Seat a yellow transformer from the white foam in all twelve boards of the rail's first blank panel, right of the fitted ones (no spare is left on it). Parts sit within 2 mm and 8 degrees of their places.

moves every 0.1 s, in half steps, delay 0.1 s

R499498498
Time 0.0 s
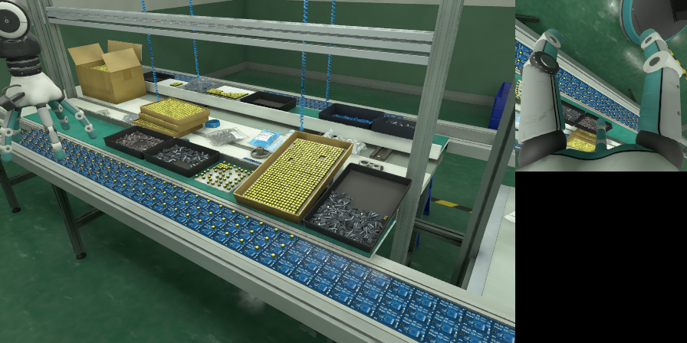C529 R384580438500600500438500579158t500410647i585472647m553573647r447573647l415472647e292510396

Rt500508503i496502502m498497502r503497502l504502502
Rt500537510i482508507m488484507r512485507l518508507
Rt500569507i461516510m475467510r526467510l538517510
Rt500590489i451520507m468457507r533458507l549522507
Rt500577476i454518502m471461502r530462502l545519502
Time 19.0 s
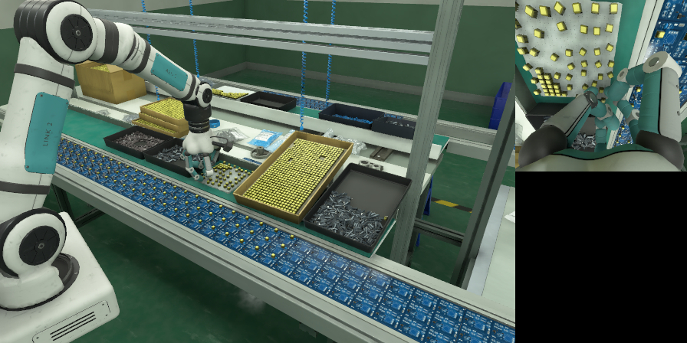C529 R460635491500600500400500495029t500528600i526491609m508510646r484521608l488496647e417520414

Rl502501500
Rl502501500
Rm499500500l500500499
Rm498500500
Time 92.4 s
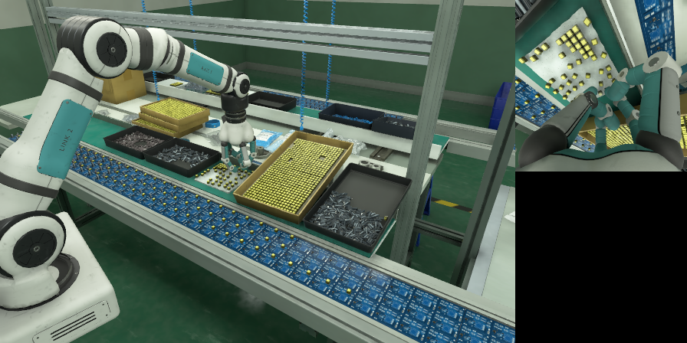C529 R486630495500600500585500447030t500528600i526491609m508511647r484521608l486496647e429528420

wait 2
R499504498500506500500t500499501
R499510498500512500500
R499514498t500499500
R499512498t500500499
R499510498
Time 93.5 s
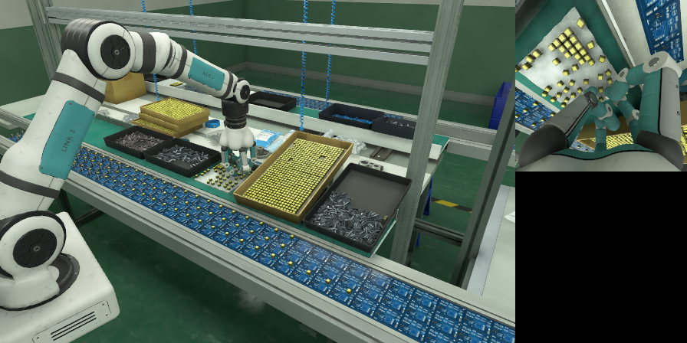C529 R486635496500600500582500443030t500528599i526491609m508511647r484521608l486496647e430529421

Rt500500499
hold
Rt500501498
Rt500501499
Rt500501501
Rm500499500l501500500
hold
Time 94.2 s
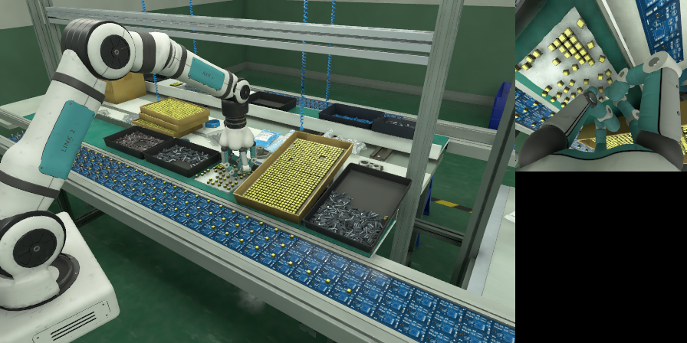C529 R486634496500600500582500443030t500528599i526491609m508511647r484521608l486496647e430529421

Rt500499501
Rm499499500
Rl501500500
hold
Rt500500499m499499500
Rl501501500
Rt500501499
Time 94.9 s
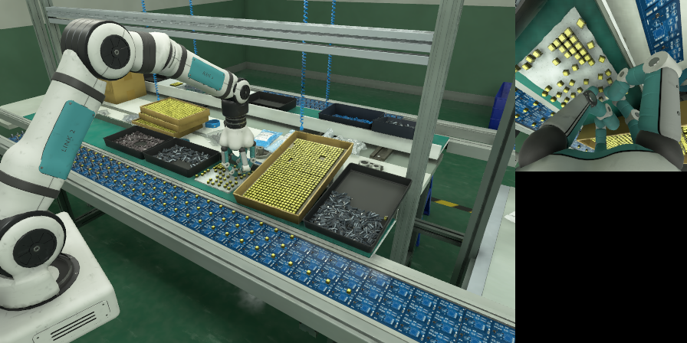C529 R486634496500600500582500443028t500527600i526491609m507510647r484521608l488496647e430529421

Rm499499500
Rt500501501
Rl501500500
Rt500499501
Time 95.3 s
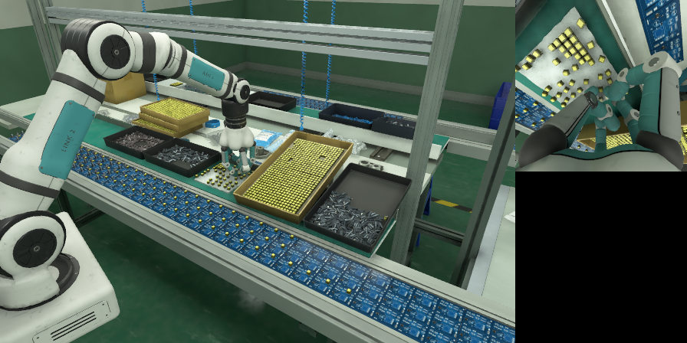C529 R486634496500600500582500443028t500528600i526491609m507509647r484521608l488496647e430529421

Rt500499501m501501500
Rl501501499
hold
Rt500500499
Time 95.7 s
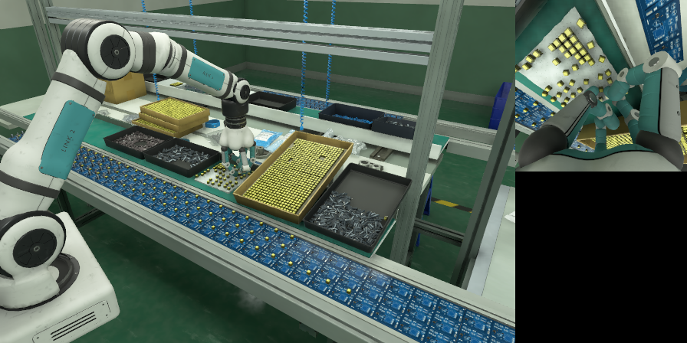C529 R486634496500600500582500443029t500527601i526491609m507510647r484521608l489496647e430529421

hold
Rl499500500
Rm499499499
Rt500501500
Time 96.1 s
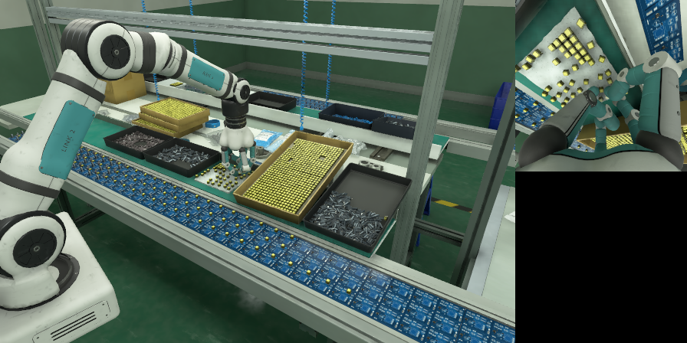C529 R486634496500600500582500443029t500527599i526491609m508510647r484521608l489497646e430529421

hold
Rt500499500
Rt500499501
hold
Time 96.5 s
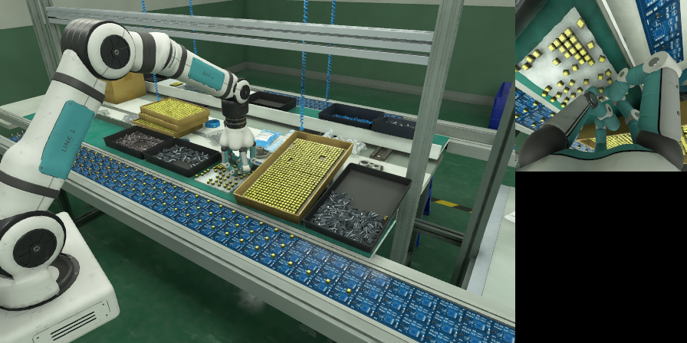C529 R486634496500600500582500443028t500527600i526491609m507510646r484521608l488496646e430529421

Rt500500499
Rt500501500
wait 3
R499492496
R499486496
R499476498
